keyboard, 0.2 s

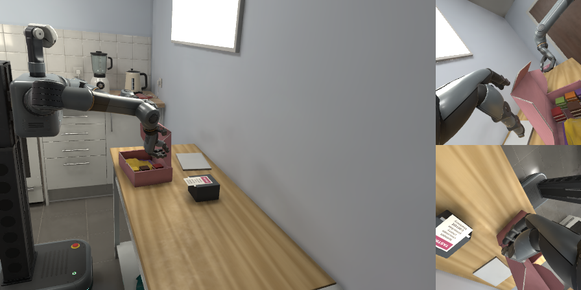R -192 487 1287, 56 52 64, -61 79 -11, 4, tips 16 36 124, 24 57 125, 6 57 125, -13 57 121. L -348 426 1648, 52 74 -43, -58 67 46, 94, tips 16 9 123, 29 -101 125, 6 -103 125, -18 -103 121. Base. Camera 1478, 3 32 95, 100 -9 0

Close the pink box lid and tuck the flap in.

R> d5 r2 w1 x1 L> d8 f2 s15 e1 l1 x1
